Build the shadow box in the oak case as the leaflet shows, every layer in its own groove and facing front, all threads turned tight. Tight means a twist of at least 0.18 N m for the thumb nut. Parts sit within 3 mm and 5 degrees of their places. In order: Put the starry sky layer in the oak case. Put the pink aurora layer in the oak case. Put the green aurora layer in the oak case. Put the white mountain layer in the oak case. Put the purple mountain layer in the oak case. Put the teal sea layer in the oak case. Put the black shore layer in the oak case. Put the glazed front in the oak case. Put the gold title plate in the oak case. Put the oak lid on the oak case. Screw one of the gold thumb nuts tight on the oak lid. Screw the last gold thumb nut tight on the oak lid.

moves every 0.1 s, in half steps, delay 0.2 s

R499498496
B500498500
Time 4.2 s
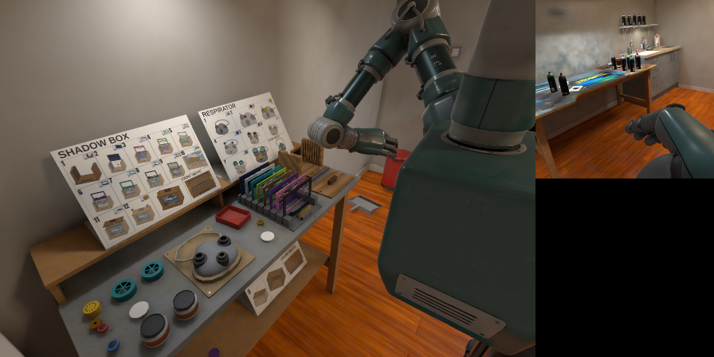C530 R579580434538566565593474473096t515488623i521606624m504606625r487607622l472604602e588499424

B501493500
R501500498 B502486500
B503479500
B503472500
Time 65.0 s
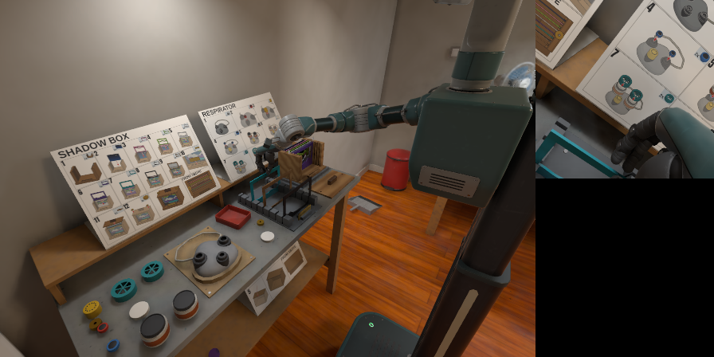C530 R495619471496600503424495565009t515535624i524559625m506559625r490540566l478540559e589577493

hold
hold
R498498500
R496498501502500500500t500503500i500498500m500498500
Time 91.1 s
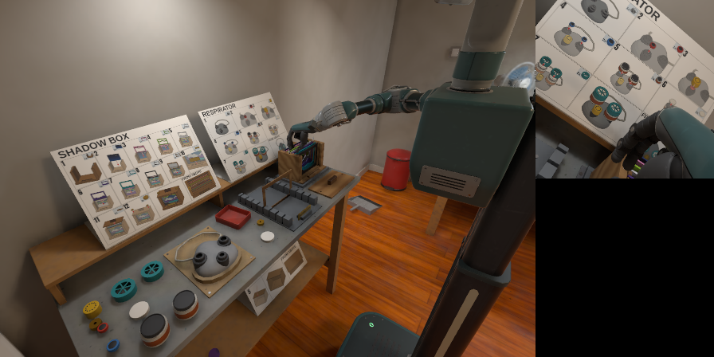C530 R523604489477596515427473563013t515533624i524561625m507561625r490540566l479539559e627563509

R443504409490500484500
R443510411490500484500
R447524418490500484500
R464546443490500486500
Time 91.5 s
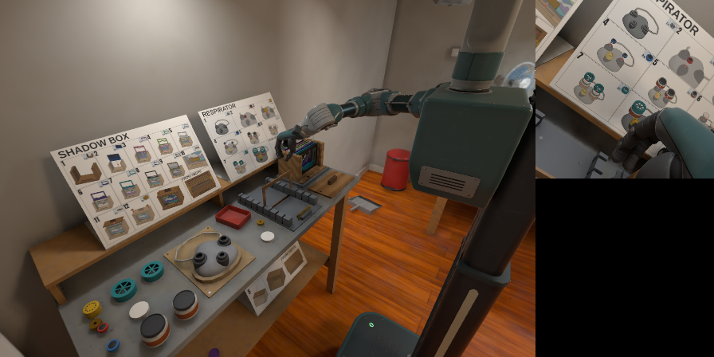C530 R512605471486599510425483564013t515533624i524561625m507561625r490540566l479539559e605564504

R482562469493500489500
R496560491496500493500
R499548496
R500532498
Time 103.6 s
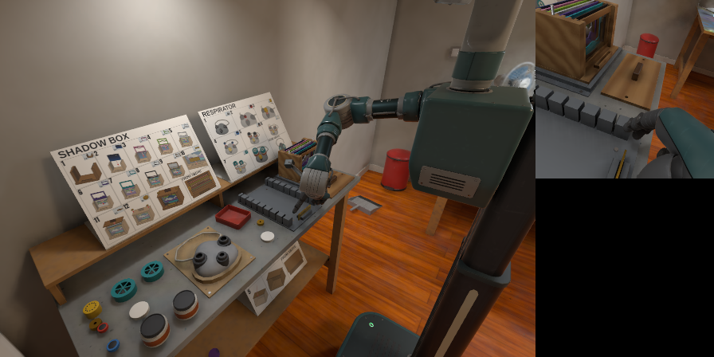C530 R530636440468591528566500576096t515488623i524606624m507606626r490540566l479539559e562562472

R501500498
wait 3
Ri499500500
Ri497500500m499486500
Ri494500500m498459489
Ri493500500m499445466
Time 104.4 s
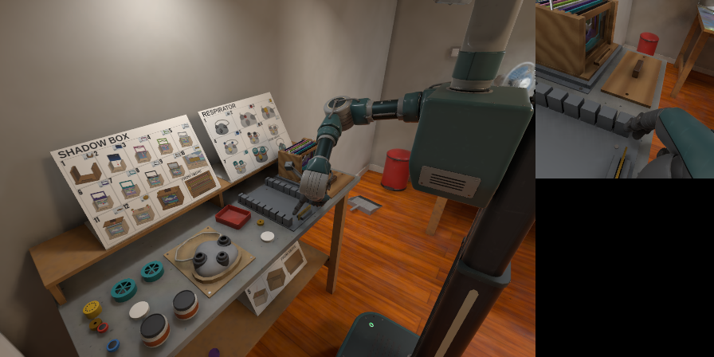C530 R530637440468591528565500576096t515488623i524606624m507606626r490540566l479539559e562564472

Ri494500500m501458453
Rm502481464
Ri499500500
Rm500499495
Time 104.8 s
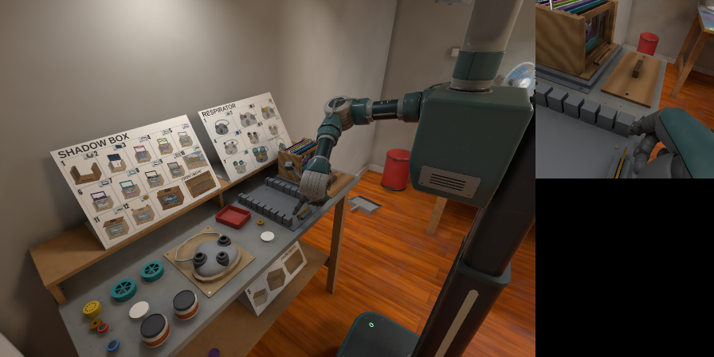C530 R530637440468591528565500576074t515488623i516605624m505548592r490540566l479539559e562564472

Rm500500498
R502506500t500505501i500495501
R503516503
R505524505t500505501i500496501
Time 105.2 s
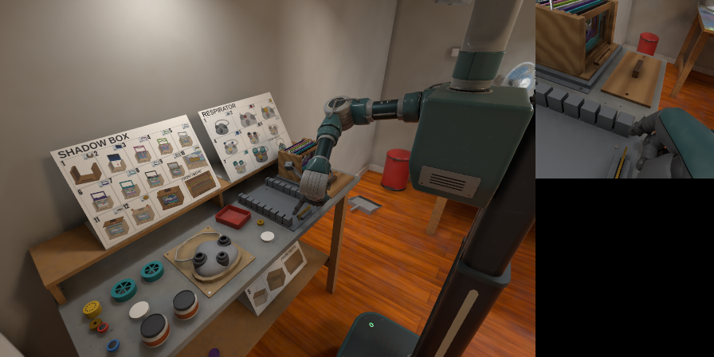C530 R530637440468591528565500576072t515488623i515606624m506544575r490540566l479539559e562564472

R503526505
R503526503
R502520500i500499500
R501510498
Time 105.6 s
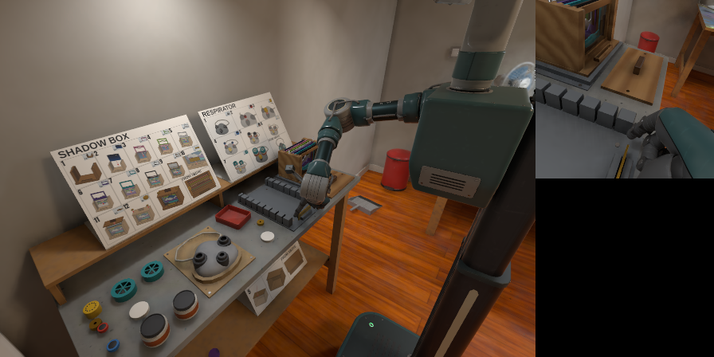C530 R531641441468591528565500576063t515494624i515600625m506544575r490540566l479539559e563566472

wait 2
Rt500502500i500497500
Rt500508500i500494500
Rt500505500i500494500
Rt500504500i500494500
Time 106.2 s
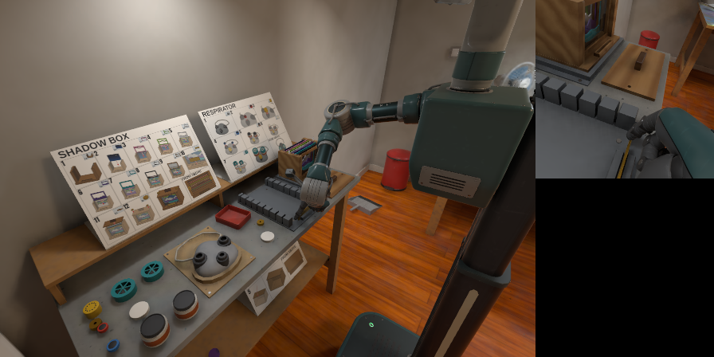C530 R531644441468591528565500576061t515495624i515598625m506544575r490540566l479539559e563567471

Rt500502500i500499500
Rt500505501i500495501m500500499
Rt500510501i500491501m500500497r500500497l500500498
Rt500512501i500487501l501500497
Rm500500497r500500497
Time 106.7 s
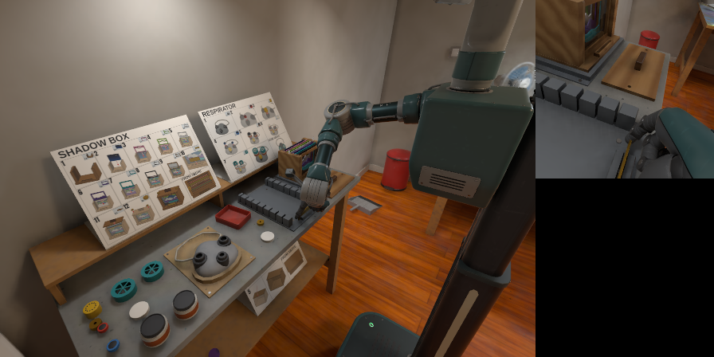C530 R531644441468591528565500576053t515500624i515593625m506544574r490540566l479539559e563567471

R501488498m500500497r500500497l501501498
R500472498m500500497r500500497l501501498
R500452498m500500497r500500497l500500498e496462507
R501436498m500500497r500500497l500500498e491436506
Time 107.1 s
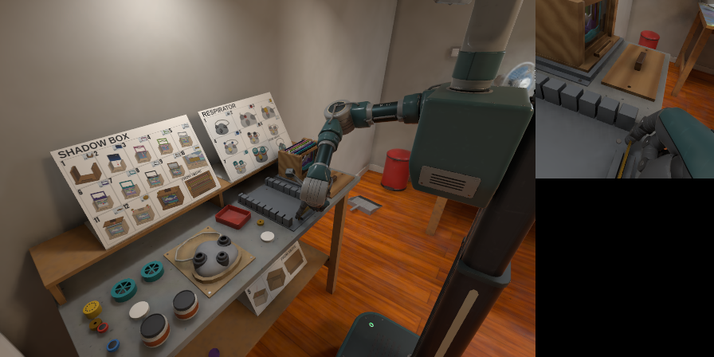C530 R531643441468591528565500576051t515501625i515591626m506544570r490540562l479539556e563567472

R504422509e492398508
R510416526m500500497r500501498l500501498
R522434556e524396533
R532462583500500500500
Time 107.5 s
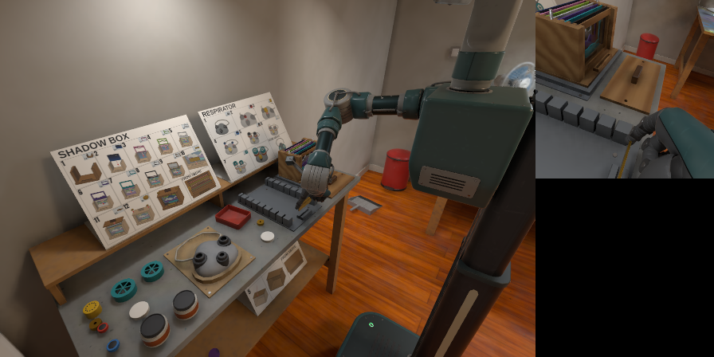C530 R531631442468591527565500576051t515501625i515591626m506544567r490540559l479540553e561554473

R536480598t501512500m500501498r499501499l500501499
R539492602
R539496602
R538496600502500500500r500501499
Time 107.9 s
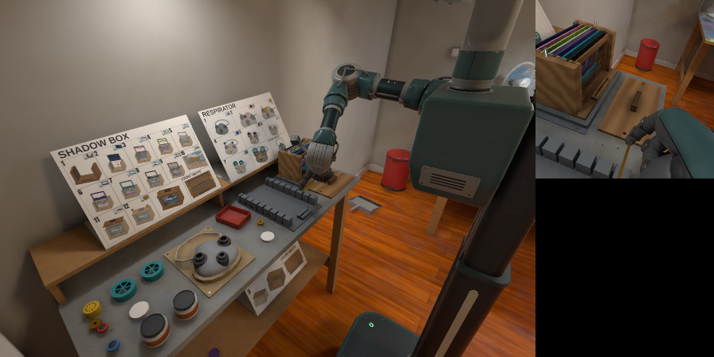C530 R536621457468591528565500576052t515501625i515591626m506544564r490541557l479541552e570538483

R538496598
R538498598e589494553
R538502600
R538504600
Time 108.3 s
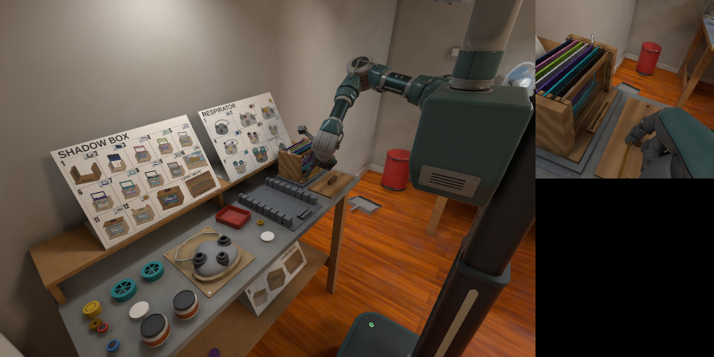C530 R544621478468591527565500576052t515501624i515591626m506545563r490542556l478542551e586534495

R536510598e587506535
R534520591e588536534
R520540567e564562526
R500556541
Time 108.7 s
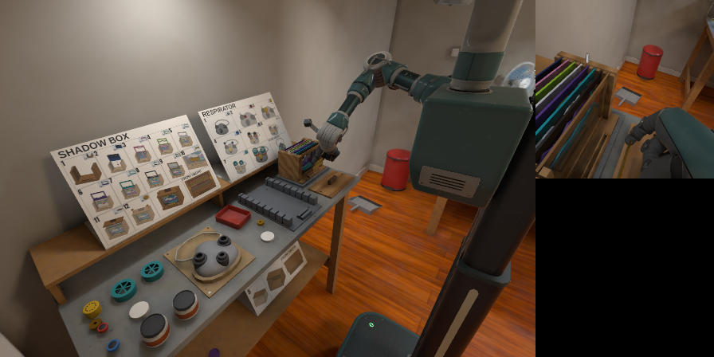C530 R552622499468591527565500576052t515501624i515591626m506545563r490542556l478542551e604534504

R479554524
R471538517
R479520513
R490510509
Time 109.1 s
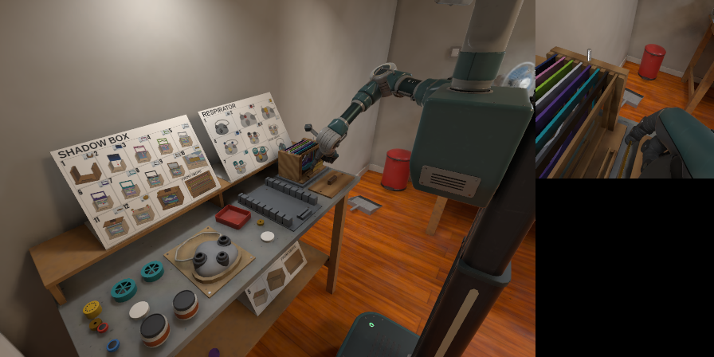C530 R553632510468591527565500576052t515501624i515591626m506545563r490542556l478542551e611544507

R497504503
hold
Rt499512501r500501499
hold
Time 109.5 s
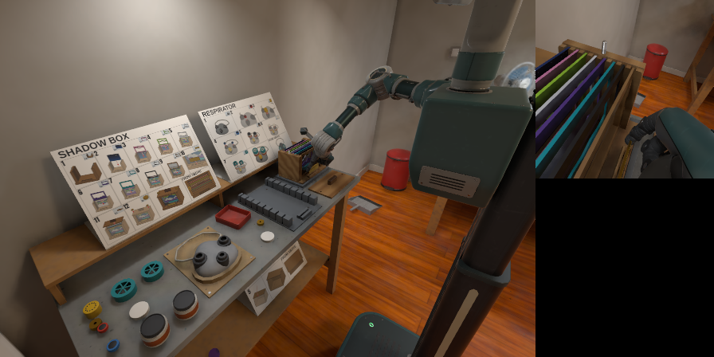C530 R549635512468591527565500576052t515501624i515591626m506545563r490542556l478542551e608546507

R500498498502500500500
R500496500507502494500
R501496504512504489500
R500500502514502488500
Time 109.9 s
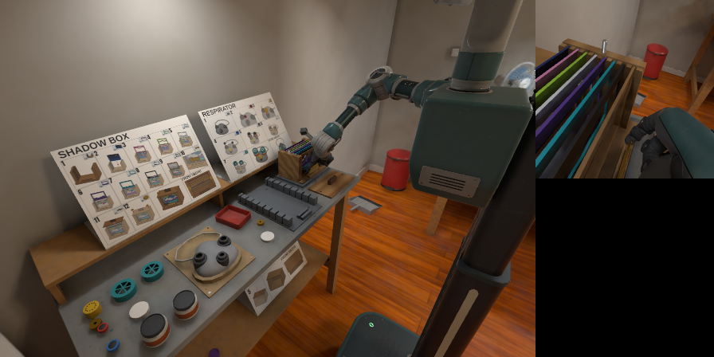C530 R549636512468591528565500576052t514501625i515591626m506545563r490543556l478542551e608546507

R501508498510500491500
R501512496
R501508498t502512501
R500504498502500500500
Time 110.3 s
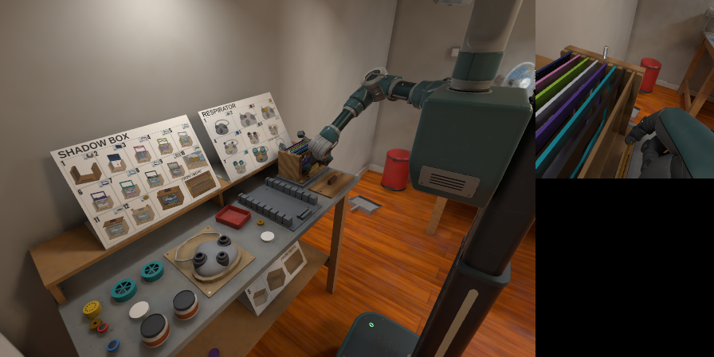C530 R550636513475590535566490575052t514501625i515591626m506545563r490543556l478542551e603547505

hold
hold
hold
hold
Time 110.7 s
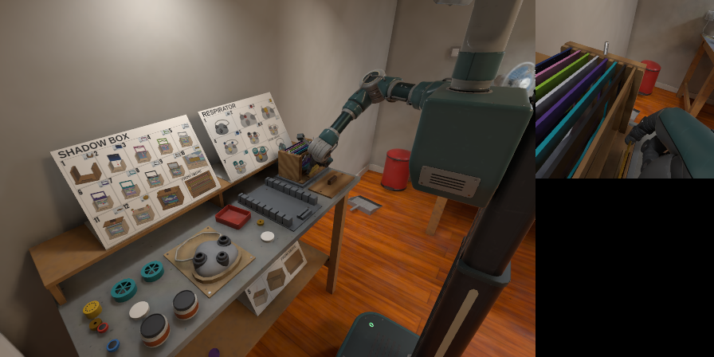C530 R550638513475590536566488575052t515501625i515591626m506545563r490543556l478542551e602548505

R499498496
R496498493
hold
R496498493
R496498493
